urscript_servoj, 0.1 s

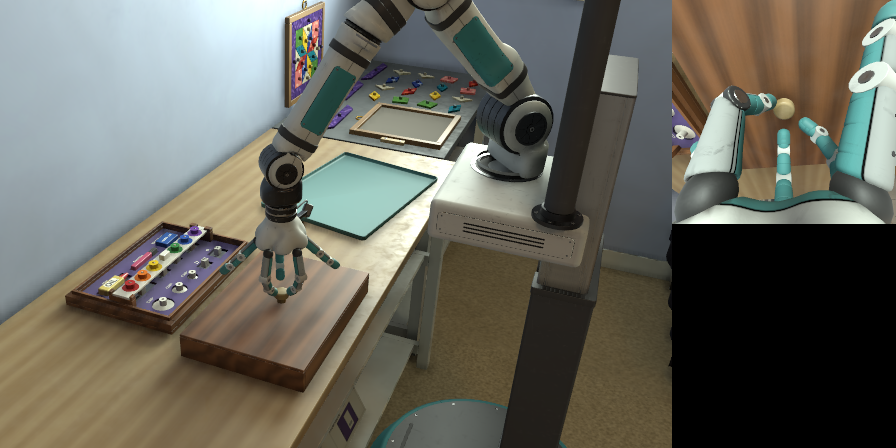R joints -40 34 115 0 32 -79, 423 306 96, 0 -1 -100, -49 87 -1, 40, tips 0 -28 146, 112 -36 130, 16 23 146, -17 22 146, -111 -36 131. Torso joints 733. Base. Camera -78 1371 866, 30 -83 -48, -93 -36 4
servoj([-0.7016, 0.5876, 2.0004, -0.0065, 0.5568, -1.3752])
rq_move(191)
set_thumb([0.000, -0.028, 0.146])
set_index([0.112, -0.036, 0.130])
set_middle([0.016, 0.023, 0.146])
set_ring([-0.017, 0.022, 0.146])
set_little([-0.111, -0.036, 0.131])
set_torso([0.733])
set_base([0.000, 0.000, 0.0000])

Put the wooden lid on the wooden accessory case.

servoj([-0.7024, 0.6016, 1.9982, -0.0066, 0.5453, -1.3743])
rq_move(190)
set_index([0.113, -0.037, 0.129])
set_middle([0.016, 0.023, 0.147])
set_ring([-0.017, 0.022, 0.147])
set_little([-0.113, -0.037, 0.129])
set_base([0.000, 0.000, -0.0001])
